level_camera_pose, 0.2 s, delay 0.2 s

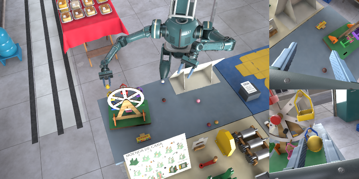R -347 1400 1133, 17 15 -98, -99 -2 -17, 32. L 231 1207 1033, -46 68 -58, -78 0 62, 68. Base. Camera 1631, -7 79 61, 100 9 0
R413850533517515402401498483032 L558802508454568442422500562068 B500500500

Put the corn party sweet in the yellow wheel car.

R421838517511504401401499489031
